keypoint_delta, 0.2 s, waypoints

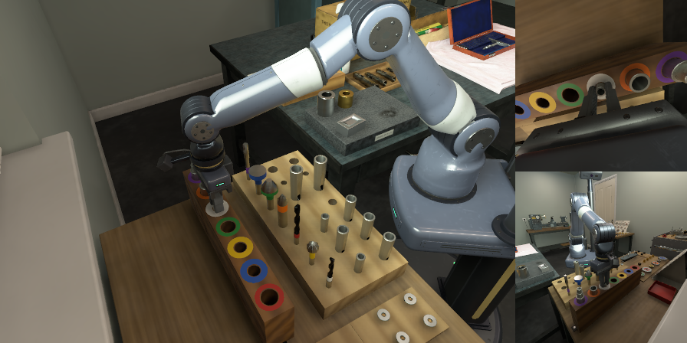R -129 584 545, -1 100 0, -46 0 89, 18. Base. Camera 1506, -4 67 74, 100 6 0

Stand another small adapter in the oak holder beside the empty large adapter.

R500501500507500486493500513 B500500500
